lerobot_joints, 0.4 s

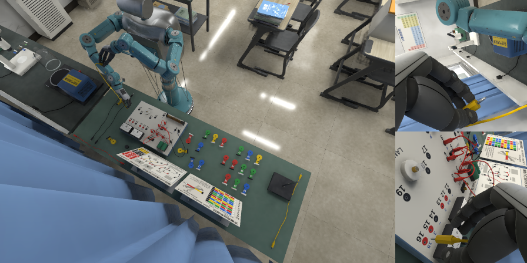R joints 99 16 -123 92 48 -23 22, 534 7 166, 44 -8 -89, 18 98 0, 30, tips 15 24 124, 24 69 125, 6 70 125. L joints 97 28 -48 101 89 -71 -54, 491 21 581, 77 -28 -57, 35 94 0, 8, tips 15 -33 125, 24 -56 126, 7 -57 125. Torso joints 381. Base. Camera 897 909 1378, -32 -22 -92, -47 88 -5
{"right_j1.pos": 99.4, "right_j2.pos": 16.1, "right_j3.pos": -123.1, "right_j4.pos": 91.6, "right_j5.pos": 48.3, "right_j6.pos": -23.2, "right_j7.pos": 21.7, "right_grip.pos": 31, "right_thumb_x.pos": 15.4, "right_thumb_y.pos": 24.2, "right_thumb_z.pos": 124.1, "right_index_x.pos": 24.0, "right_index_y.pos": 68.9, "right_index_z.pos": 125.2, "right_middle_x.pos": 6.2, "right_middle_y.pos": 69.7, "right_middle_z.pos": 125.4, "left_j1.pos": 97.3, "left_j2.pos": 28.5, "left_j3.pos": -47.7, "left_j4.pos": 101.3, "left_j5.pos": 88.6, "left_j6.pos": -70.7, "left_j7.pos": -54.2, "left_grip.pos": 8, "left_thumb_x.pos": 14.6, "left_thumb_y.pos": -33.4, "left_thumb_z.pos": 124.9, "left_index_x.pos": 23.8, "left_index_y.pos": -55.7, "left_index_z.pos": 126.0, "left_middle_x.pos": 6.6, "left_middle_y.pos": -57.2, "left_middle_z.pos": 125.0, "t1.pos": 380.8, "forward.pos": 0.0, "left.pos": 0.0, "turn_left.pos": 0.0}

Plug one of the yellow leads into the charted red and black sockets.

{"right_j1.pos": 98.2, "right_j2.pos": 15.1, "right_j3.pos": -123.5, "right_j4.pos": 89.1, "right_j5.pos": 48.5, "right_j6.pos": -22.0, "right_j7.pos": 21.0, "right_grip.pos": 23, "right_thumb_x.pos": 15.4, "right_thumb_y.pos": 28.2, "right_thumb_z.pos": 124.1, "right_index_x.pos": 24.0, "right_index_y.pos": 64.9, "right_index_z.pos": 125.2, "right_middle_x.pos": 6.3, "right_middle_y.pos": 64.7, "right_middle_z.pos": 125.4, "left_j1.pos": 97.3, "left_j2.pos": 28.5, "left_j3.pos": -47.7, "left_j4.pos": 101.3, "left_j5.pos": 88.6, "left_j6.pos": -70.7, "left_j7.pos": -54.3, "left_grip.pos": 0, "left_thumb_x.pos": 16.3, "left_thumb_y.pos": -44.2, "left_thumb_z.pos": 122.1, "left_index_x.pos": 22.1, "left_index_y.pos": -48.9, "left_index_z.pos": 123.6, "left_middle_x.pos": 6.3, "left_middle_y.pos": -53.7, "left_middle_z.pos": 123.5, "t1.pos": 380.8, "forward.pos": 0.0, "left.pos": 0.0, "turn_left.pos": 0.0}
